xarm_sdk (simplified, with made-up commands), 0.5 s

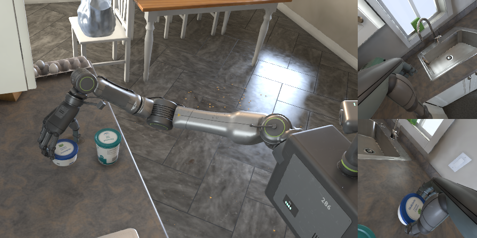R 758 -539 101, 1 1 -100, 87 50 2, 92, tips 18 2 148, 25 112 149, 4 112 149, -15 106 145, -33 108 129. L 442 405 329, 0 0 -100, -100 0 0, 114, tips 18 13 147, 25 -124 148, 5 -124 149, -15 -125 145, -33 -123 122. Camera 869 430 1073, -37 -66 -65, -91 39 12
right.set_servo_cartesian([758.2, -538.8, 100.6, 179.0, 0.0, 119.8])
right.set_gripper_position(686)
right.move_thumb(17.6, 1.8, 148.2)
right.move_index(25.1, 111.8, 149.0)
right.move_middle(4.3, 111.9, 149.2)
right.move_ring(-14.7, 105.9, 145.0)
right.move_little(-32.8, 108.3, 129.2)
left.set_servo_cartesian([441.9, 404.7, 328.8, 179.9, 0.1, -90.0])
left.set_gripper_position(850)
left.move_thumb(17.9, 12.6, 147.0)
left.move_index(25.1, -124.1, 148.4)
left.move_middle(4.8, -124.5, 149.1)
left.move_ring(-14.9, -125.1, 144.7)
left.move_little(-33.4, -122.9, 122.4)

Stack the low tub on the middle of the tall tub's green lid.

right.set_servo_cartesian([676.6, -534.7, 194.6, 179.1, -0.2, 119.8])
right.set_gripper_position(578)
right.move_thumb(19.1, 25.0, 148.6)
right.move_index(24.4, 96.9, 150.0)
right.move_middle(4.6, 104.1, 149.2)
right.move_ring(-14.8, 106.4, 145.0)
right.move_little(-32.4, 108.8, 128.6)
left.set_servo_cartesian([441.8, 404.9, 328.7, 179.9, 0.0, -90.0])
